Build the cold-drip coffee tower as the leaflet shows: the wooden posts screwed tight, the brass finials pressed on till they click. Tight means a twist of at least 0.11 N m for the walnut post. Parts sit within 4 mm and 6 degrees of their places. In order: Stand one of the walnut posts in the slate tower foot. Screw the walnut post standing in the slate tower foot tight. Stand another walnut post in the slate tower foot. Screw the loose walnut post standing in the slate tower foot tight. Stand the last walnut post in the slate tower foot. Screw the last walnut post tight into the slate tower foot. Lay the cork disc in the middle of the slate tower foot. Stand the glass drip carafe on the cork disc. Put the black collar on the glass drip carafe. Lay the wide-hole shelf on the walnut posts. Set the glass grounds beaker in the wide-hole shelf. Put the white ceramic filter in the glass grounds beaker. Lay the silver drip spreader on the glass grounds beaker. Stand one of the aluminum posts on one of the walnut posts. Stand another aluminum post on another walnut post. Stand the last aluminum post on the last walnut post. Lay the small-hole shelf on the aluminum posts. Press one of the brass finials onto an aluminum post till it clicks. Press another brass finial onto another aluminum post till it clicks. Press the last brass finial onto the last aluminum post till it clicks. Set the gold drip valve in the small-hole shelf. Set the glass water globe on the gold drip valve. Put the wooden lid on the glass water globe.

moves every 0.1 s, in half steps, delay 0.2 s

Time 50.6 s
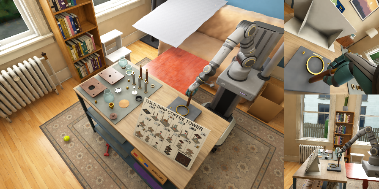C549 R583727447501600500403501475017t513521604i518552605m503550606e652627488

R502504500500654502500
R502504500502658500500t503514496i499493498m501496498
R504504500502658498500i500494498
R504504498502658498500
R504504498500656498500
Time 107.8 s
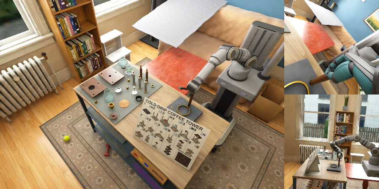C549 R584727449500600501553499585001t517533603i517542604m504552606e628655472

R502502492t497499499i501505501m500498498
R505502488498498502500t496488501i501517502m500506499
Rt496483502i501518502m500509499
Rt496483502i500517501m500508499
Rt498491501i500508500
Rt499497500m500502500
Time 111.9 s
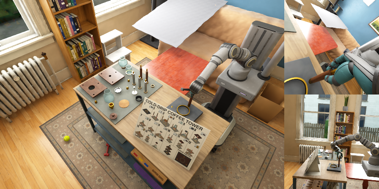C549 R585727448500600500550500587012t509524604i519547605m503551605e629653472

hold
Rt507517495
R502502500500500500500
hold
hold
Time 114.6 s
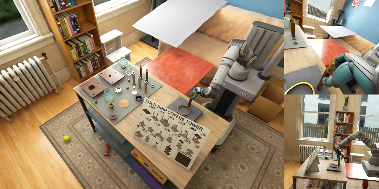C549 R587728447454588509519500598033t512517605i518562606m504562605e641641468

R508514506500450570500
R506514506496450570500
R504514506490450570500
R502516506487448567500
R500516506481448567500
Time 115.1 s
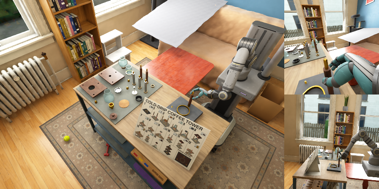C549 R587729448418556487484500599033t512517605i518562606m504562605e649639462

R498514504479454559500
R498510500482468539500
hold
R500504500
R500502500500498502500
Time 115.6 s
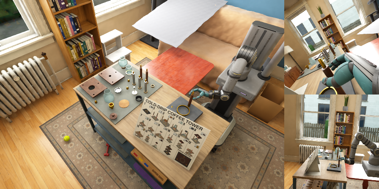C549 R587730447412523459458500591033t512517605i518562606m504562605e647647455

hold
hold
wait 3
R498504502t500505500i500494500m500496500
Rm500495500
Rt500505500i500493500m500495500
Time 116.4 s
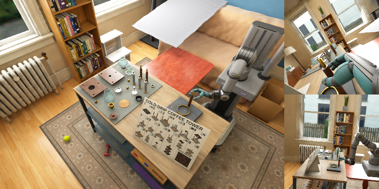C549 R587730447412522458457500590031t513517605i518561606m504562605e647647454

Rt500505500i500493500m500495500
Rt500505500i500494500m500495500
Ri500493500m500495500
Rt500499500i500499499m500495500
Rt500504499i500494498m500499499
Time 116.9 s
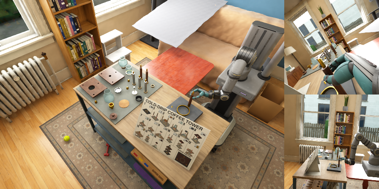C549 R587730448412522458457500590017t513523605i518553606m504554605e647647454

Rt502519494i499486495m500495498
Rt504532487i499478491m500491496
Rt505536481i498474487m500488494
Rt505535482
Rt505535482i501473487
hold
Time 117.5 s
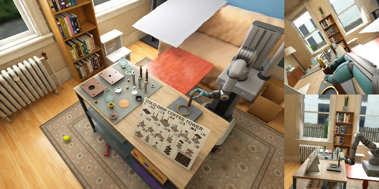C549 R587730448412522458457500590013t512526604i517552606m503552605e647647454

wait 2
R498502500500506500500
R500502498500520500500
R500502496500534500500
R502502494500542500500
R502502494500546500500
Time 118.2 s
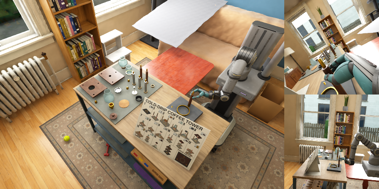C549 R587730448409522465464500593013t512526604i517551606m503552605e647648454

R502504494500548500500
R502504494500544500500
R502504496500530500500
hold
hold
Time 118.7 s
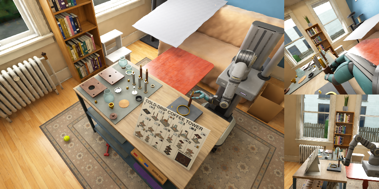C549 R587730447403522493493500600013t512527604i517552606m503553605e646652451

hold
R502502502500502500500
hold
hold
hold
R500502500500500500500
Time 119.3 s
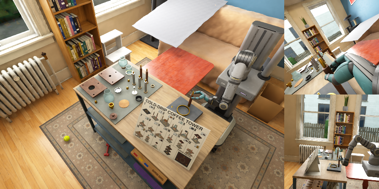C549 R587730447403522495495500600013t512527604i517552606m503553605e646652451

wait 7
Rt504527488i500477490m501489496
Rt501511497i500491497m501496499
Rt500499500i501500500m500501500
Rt500499500i501501500
Rt500498500i500501500m499502500
Ri499502499m500502499
Rt500495499i500505499m500505499
Rt501491500i500511499m500509500
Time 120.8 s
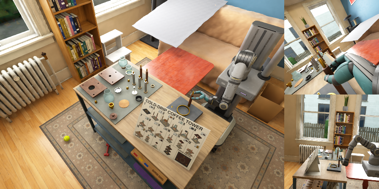C549 R587730447403522495495500600019t511524604i517555607m502556606e646652451

Rt501493500i501508499m501506500
Ri501504500m501502501
Ri501499500m501499500
Rm500499500
hold
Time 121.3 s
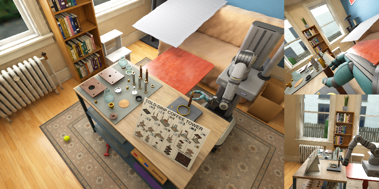C549 R587730447403522495495500600033t512516604i518562605m503562605e646652451

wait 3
Rt501498500i500502500m500503500
R502504502
Rt500498500i500502500
hold
R508500502
R526496503
R542486508500498498500
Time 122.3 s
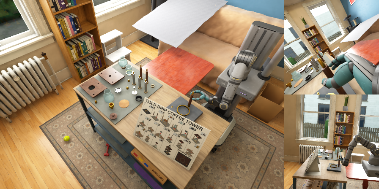C549 R587730447403522495495500600038t513514604i518564605m503565605e646652451

R553472521502494492500
R544452540503488484500
R519432565505482476500
R490422584510476468500
R469422595512472465500
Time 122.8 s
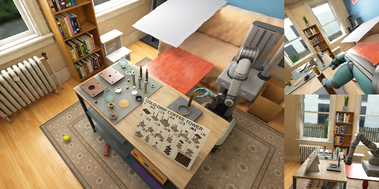C549 R595724452405528490490499599038t513514604i518564605m503565605e651642457

R453432598516470465500
R439444597518470465500
R425458594522470467500
R409472591524470469500
R399482591526470469500
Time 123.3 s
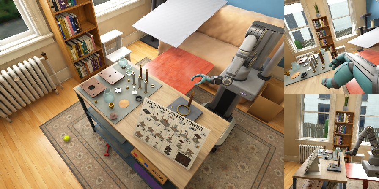C549 R586711470418552477469494595038t513514604i518564605m503565605e663624481

R393488589527470471500
R389490590527470471500
R389492590527470471500
R387492590527470471500
R387492590527470471500
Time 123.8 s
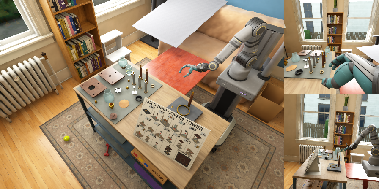C549 R567708487436571473448486584038t513514604i518564605m503565605e662622489

R385492590527470471500
R385494590527472471500
R387494588529470473500
R389496586529470475500
R393500589531468476500
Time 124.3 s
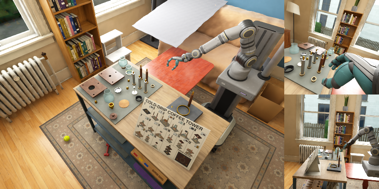C549 R546707506457587477430484569038t513514604i518564605m503565605e649628488

R399508593531470478500e400588499
R405518597533470478500e405596523
R411526598533470480500
R419532598535470484500
R431536593533472486500
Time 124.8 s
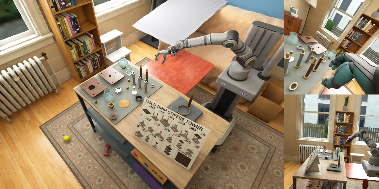C549 R527708525477597490414485550038t513514604i518564605m503565605e630645489

R444536579527476489500
R459532558520482493500
R474524537512488497500
R487516517
hold
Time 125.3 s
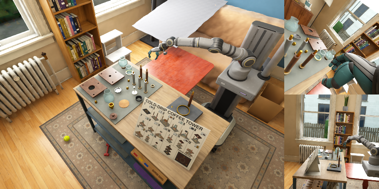C549 R517714541486599504407485533038t513514604i518564605m503565605e620663502

R498504500502498502500
hold
R498502498
hold
hold
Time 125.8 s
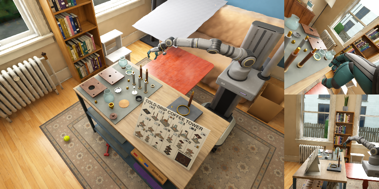C549 R516715542485599505406484531038t513514604i518564605m503565605e620664503

hold
B508498499
B522495498
B539490497
B550488497
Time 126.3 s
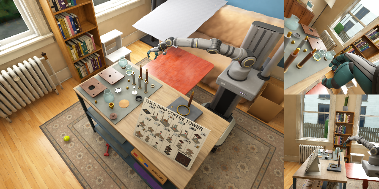C549 R514714541484599505406484531038t513514604i518564605m503565605e617664501

B553487497
B547489497
B535491497
B519495498
hold
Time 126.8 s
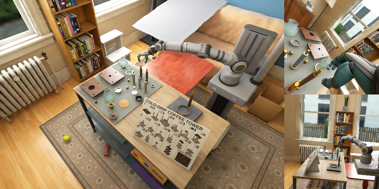C549 R493715529485599506407484532038t513514604i518564605m503565605e597664489

hold
hold
hold
hold
hold
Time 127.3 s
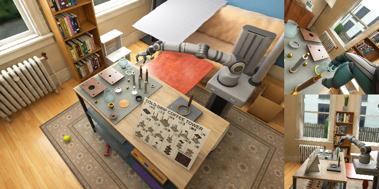C549 R492715529485599505407484532038t513514604i518564605m503565605e596664488

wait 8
R502500498
hold
hold
hold
hold
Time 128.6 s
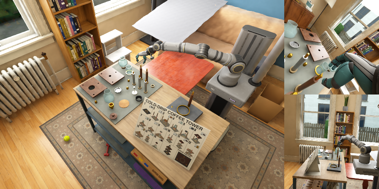C549 R493715529485599505407484532038t513514604i518564605m503565605e596664488

R500516496t500499500i500501500m500501500
R500528492
R499544488
R499550490
R500552494
R500552496
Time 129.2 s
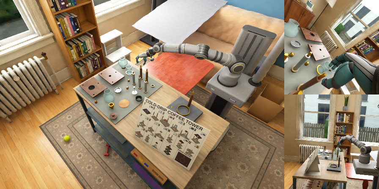C549 R492720528485599505407484532039t512514604i518565605m503566605e595665487

R500554498
R500552498
R500544500
R500534500
R500522500
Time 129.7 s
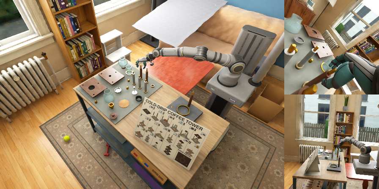C549 R492730527485599505407484533040t512513604i518565605m503566605e594669488

hold
hold
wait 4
Rt500505500i500495500m500495500
hold
Ri500495500m500495500
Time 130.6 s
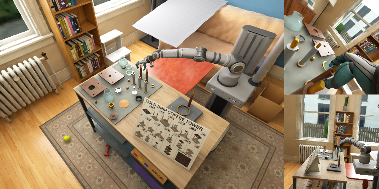C549 R492732527485599505407484532039t512514604i518565605m503566605e594670488

Rt500504500i500494500m500495500
Rt500503500i500494500m500495500
Rt500503500i500494500m500495500
Rt500504500i500494500m500495500
Ri500494500m500495500
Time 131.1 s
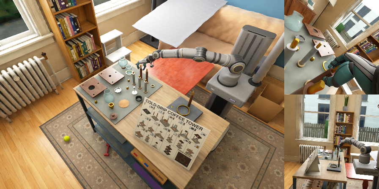C549 R492732527485599505407484532025t513520604i518556606m503557605e594670488

Rt500504500i500494500m500495500
Rt500504500i500494500m500495500
Rt500499500i500498500m500495500
Rt500503499i499497498m500499499
Rt501509497i499494497m500498498
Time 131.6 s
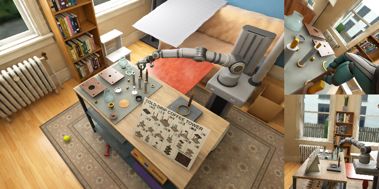C549 R492732527485599505407484532015t513523605i518549606m503551606e594670488

Rt501515496i499492497m500498498
Rt501515496m500497498
Ri500492497m501496498
R500494498t501512497i500491497
R500482498
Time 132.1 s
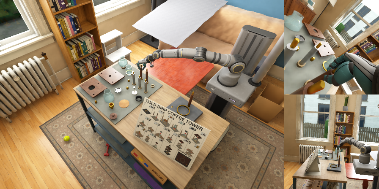C549 R492732527485599505407484532013t513525604i517548605m503551605e594670488

R504464498
R510446499500502500500
R532434496500508500500
R565430491500516500500
R595436481500524500500
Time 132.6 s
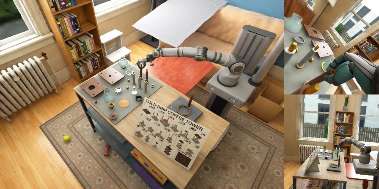C549 R493726527485599505407484533012t513524604i518547605m504551605e595665487

R616444468500528500500
R617456446500526498500
R608468419500522498500
R593480397
R580488380500510498500
